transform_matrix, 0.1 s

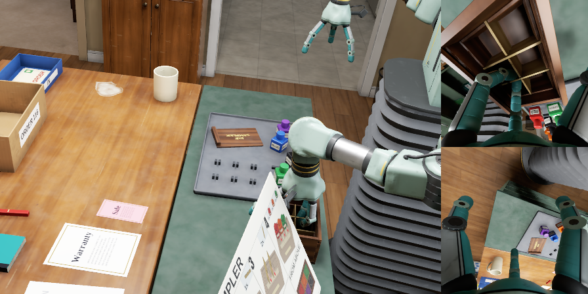R 380 -173 1021, 0 0 -100, 0 100 0, 142, tips 0 -82 147, 71 41 147, -71 41 147. L 360 450 844, -11 -6 -99, 98 16 -12, 69, tips 0 112 126, 7 0 142, -8 0 143. Base. Camera 394 1377 1635, 15 -81 -56, -96 -25 10
right matrix: -1.000 0.003 -0.003 0.380 0.003 1.000 -0.001 -0.173 0.003 -0.001 -1.000 1.021; gripper: 0.142; thumb: 0.000 -0.082 0.147; index: 0.071 0.041 0.147; middle: -0.071 0.041 0.147
left matrix: -0.164 0.980 -0.112 0.360 0.986 0.158 -0.061 0.450 -0.042 -0.121 -0.992 0.844; gripper: 0.069; thumb: 0.000 0.112 0.126; index: 0.007 0.000 0.142; middle: -0.008 0.000 0.143
base: 0.000 0.000 0.000

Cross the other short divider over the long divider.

left matrix: -0.164 0.980 -0.113 0.360 0.986 0.158 -0.061 0.451 -0.042 -0.121 -0.992 0.844; gripper: 0.081; thumb: 0.000 0.111 0.127; index: 0.017 -0.006 0.145; middle: -0.014 -0.004 0.143
